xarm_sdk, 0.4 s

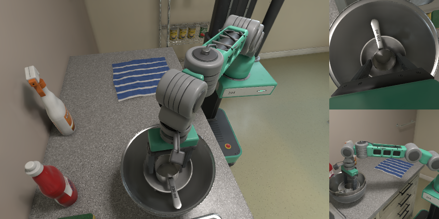R 584 -437 93, 9 -8 -99, 10 -99 8, 85. Camera 787 -479 571, -65 9 -75, 11 99 2
arm.set_servo_cartesian([583.9, -437.2, 92.8, 175.1, -4.4, 6.2])
arm.set_gripper_position(657)

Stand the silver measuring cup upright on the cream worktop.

arm.set_servo_cartesian([583.9, -437.2, 92.5, 175.1, -4.4, 6.2])
arm.set_gripper_position(456)
